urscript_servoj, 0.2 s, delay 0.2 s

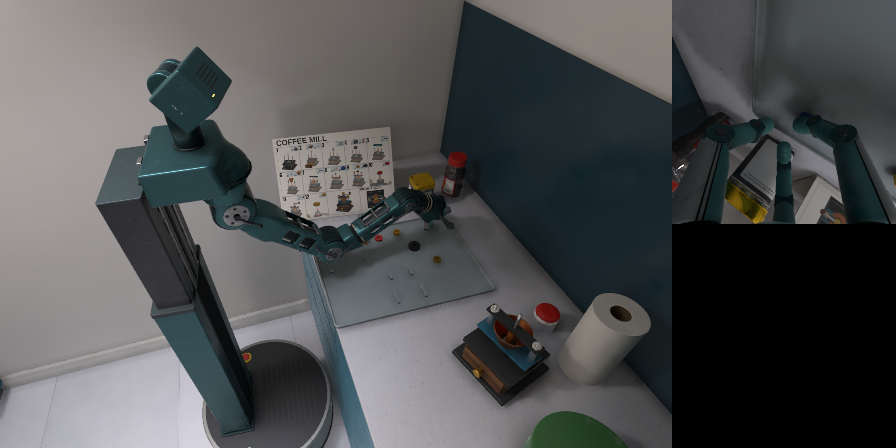R joints -11 38 78 2 -53 -150, 702 181 40, 33 42 -84, -94 19 -28, 27, tips 0 -23 152, 18 11 152, -19 11 152. Torso joints 646. Base. Camera 209 -781 991, 11 72 -68, 98 -19 -4
servoj([-0.1988, 0.6595, 1.3582, 0.0347, -0.9325, -2.6248])
rq_move(208)
set_thumb([0.000, -0.023, 0.152])
set_index([0.018, 0.011, 0.152])
set_middle([-0.019, 0.011, 0.152])
set_torso([0.646])
set_base([0.000, 0.000, 0.0000])

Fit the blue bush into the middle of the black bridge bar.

servoj([-0.1949, 0.6619, 1.3697, 0.0393, -0.9537, -2.6280])
rq_move(197)
set_index([0.026, 0.016, 0.155])
set_middle([-0.020, 0.012, 0.153])
set_base([0.000, 0.000, 0.0005])
